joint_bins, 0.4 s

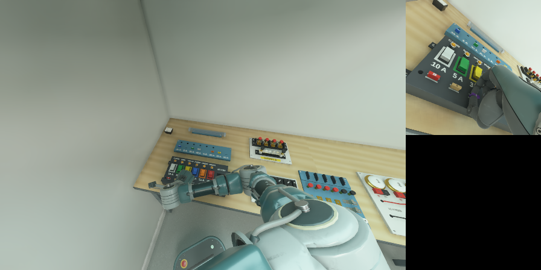R joints 32 25 -81 101 -5 -104 115, 429 -66 32, 10 -9 -99, 74 -66 14, 0, tips 17 38 106, 19 52 108, 6 45 62, -10 42 56, -22 41 51. Torso joints 832. Base. Camera 123 -35 750, 60 -27 -75, -41 -91 0

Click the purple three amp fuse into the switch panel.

128 128 128 128 128 128 128 4 126 115 133 125 140 134 128 128 128 128 128 128 128 128 128 128 128 128 128
